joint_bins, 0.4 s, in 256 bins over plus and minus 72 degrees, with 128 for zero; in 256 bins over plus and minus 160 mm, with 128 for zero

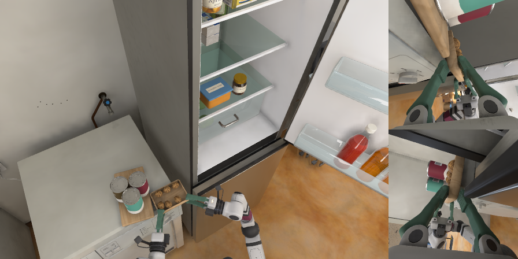R joints 104 -1 71 -108 67 -93, 342 215 11, 5 100 0, 0 0 -100, 21. L joints 78 137 111 -76 76 -50, 246 316 11, 98 21 0, 0 0 100, 21. Torso joints 124. Camera -122 85 1145, 59 14 -79, 23 -97 0

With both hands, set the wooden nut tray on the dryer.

128 127 124 130 126 123 0 126 129 128 127 128 129 3 128
